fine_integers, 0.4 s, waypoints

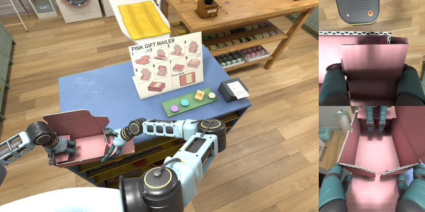R 381 -63 827, 5 76 -65, 100 -6 0, 112, tips 20 -68 131, 19 89 117, -19 69 131, -19 -57 131. L 406 126 815, 0 -1 -100, 7 100 -1, 40, tips 19 31 131, 19 -26 129, -19 -26 129, -19 31 130. Base. Camera 26 -212 1627, 53 -17 -83, -27 -96 2
38069,-6346,82720,-17663,-16678,-8175,11170,1956,-6799,13082,1857,8916,11679,-1857,6891,13055,-1857,-5688,13115,40604,12594,81548,1094,31355,-188,3992,1872,3057,13086,1857,-2555,12894,-1857,-2589,12916,-1857,3059,13042,0,0,0

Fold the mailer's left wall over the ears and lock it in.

38066,-6123,82664,-17635,-16726,-8127,11170,1985,-6562,13159,1857,9154,11537,-1857,7327,12706,-1857,-5659,13130,40419,12616,82179,1097,31395,-563,10229,1871,6074,12972,1857,-5518,13088,-1857,-5661,13055,-1857,6089,12946,4,1,1
